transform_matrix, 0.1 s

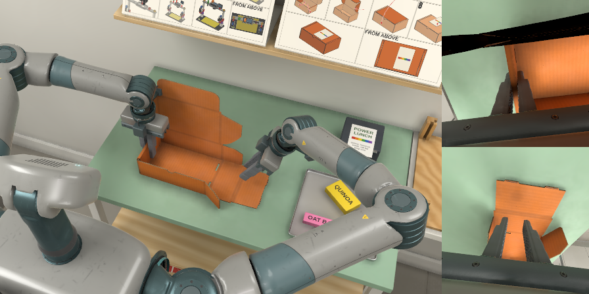R 572 -197 54, 0 48 -88, -100 1 1, 30. L 554 108 30, 1 2 -100, -1 -100 -2, 9. Base. Camera -221 -387 1157, 60 20 -78, 34 -94 1
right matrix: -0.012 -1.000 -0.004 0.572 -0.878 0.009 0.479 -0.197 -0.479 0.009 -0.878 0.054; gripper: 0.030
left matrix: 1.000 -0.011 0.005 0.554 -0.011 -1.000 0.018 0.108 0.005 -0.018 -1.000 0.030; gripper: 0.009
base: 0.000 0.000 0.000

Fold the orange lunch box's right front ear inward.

right matrix: -0.007 -1.000 -0.005 0.489 -0.958 0.006 0.287 -0.201 -0.286 0.007 -0.958 0.050; gripper: 0.024
left matrix: 1.000 -0.010 0.001 0.554 -0.010 -0.999 0.037 0.108 0.001 -0.037 -0.999 0.018; gripper: 0.006
